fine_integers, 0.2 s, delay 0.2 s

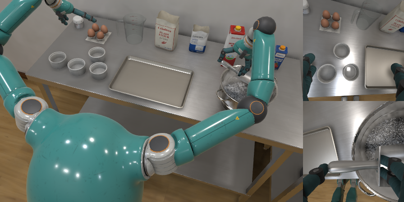R 567 -397 1123, 12 26 -96, -16 -95 -27, 83, tips 0 -51 146, 12 49 147, -12 49 147. L 545 292 1204, 53 -20 -82, 0 -97 24, 126, tips 0 75 145, 12 -74 147, -12 -74 147. Camera -303 -300 1866, 60 17 -78, 30 -95 2
56713,-39740,112259,-28563,2482,-1379,8299,0,-5102,14553,1151,4896,14700,-1152,4918,14694,54529,29165,120441,27974,950,8017,12610,0,7514,14544,1152,-7405,14655,-1151,-7405,14655

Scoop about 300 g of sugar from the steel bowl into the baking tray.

57822,-30605,114396,-28835,2986,-1484,6840,0,-1224,13827,1152,1799,14303,-1151,1821,14297,54502,29191,120428,27969,950,8015,12610,0,7514,14544,1152,-7405,14655,-1151,-7406,14654
